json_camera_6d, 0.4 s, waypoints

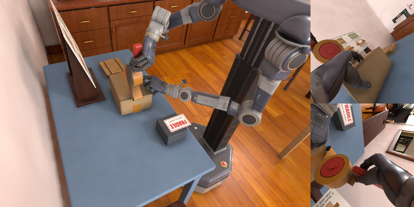R -93 -160 862, -81 50 31, 39 85 -34, 14, tips 18 24 128, 23 58 126, 7 49 120, -9 32 107, -21 33 97. L -47 -91 1094, -69 24 69, 57 75 32, 80, tips 15 1 124, 23 -94 126, 6 -94 125, -9 -39 65, -22 -40 59. Base. Camera 825, 7 -69 -72
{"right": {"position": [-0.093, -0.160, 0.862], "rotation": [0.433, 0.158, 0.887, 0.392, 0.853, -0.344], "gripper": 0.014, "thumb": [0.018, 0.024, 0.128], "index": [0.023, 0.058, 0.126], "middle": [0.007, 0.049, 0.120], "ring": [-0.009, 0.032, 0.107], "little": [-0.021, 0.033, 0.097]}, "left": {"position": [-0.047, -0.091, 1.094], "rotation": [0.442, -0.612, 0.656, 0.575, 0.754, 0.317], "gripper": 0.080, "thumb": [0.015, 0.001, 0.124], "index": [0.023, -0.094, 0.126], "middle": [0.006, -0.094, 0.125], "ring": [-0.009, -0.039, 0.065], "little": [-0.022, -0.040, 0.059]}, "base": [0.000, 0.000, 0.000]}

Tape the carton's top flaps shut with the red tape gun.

{"right": {"position": [-0.073, -0.115, 0.835], "rotation": [0.362, -0.038, 0.931, 0.320, 0.944, -0.086], "gripper": 0.001, "thumb": [0.007, 0.045, 0.123], "index": [0.020, 0.040, 0.118], "middle": [0.005, 0.040, 0.113], "ring": [-0.007, 0.025, 0.099], "little": [-0.017, 0.028, 0.090]}, "left": {"position": [-0.046, -0.085, 1.099], "rotation": [0.441, -0.623, 0.646, 0.584, 0.746, 0.321], "gripper": 0.080, "thumb": [0.015, 0.001, 0.124], "index": [0.023, -0.094, 0.126], "middle": [0.006, -0.094, 0.125], "ring": [-0.009, -0.038, 0.069], "little": [-0.021, -0.040, 0.059]}, "base": [0.000, 0.000, 0.000]}
